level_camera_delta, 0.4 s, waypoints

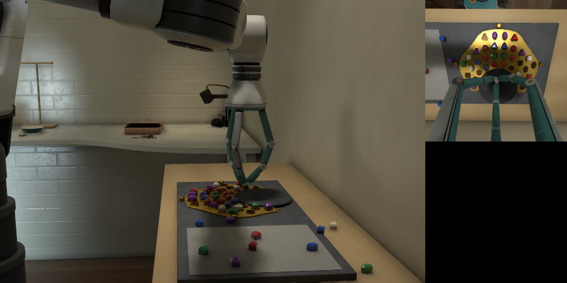R 67 238 909, 0 100 0, 42 1 91, 11, tips 0 -12 199, 11 6 200, -10 5 199. Base. Camera 301, 0 17 98, 100 0 0

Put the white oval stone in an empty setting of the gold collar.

R480509564501539500489t500503499i495497498m504498499 B500500500
